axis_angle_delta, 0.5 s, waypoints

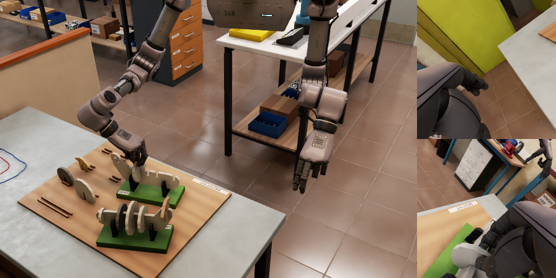R 392 -314 150, 0 9 -100, -7 99 9, 2, tips 15 38 124, 21 56 125, 5 54 125, -12 43 56, -28 41 50. L 445 240 231, 5 -1 -100, -96 26 -5, 96, tips 15 12 123, 26 -105 124, 5 -106 125, -11 -40 66, -27 -38 60. Base. Camera 1378 226 983, -79 -23 -56, -26 96 -3

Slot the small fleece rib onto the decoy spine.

right position: -0.1 0.3 -1.9; rotation: -0.91 0.32 -0.26 0.3; gripper: 0.0; thumb: 0.4 2.7 -1.3; index: -0.2 -1.5 -0.7; middle: 0.0 -1.4 -0.7; ring: 0.0 0.0 0.0; little: 0.0 0.0 0.0
left position: 0.0 0.0 0.0; thumb: 0.0 0.0 0.0; index: 0.0 0.0 0.0; middle: 0.0 0.0 0.0; ring: 0.0 0.1 0.1; little: 0.0 0.0 0.0
base: 0.0 0.0 0.0
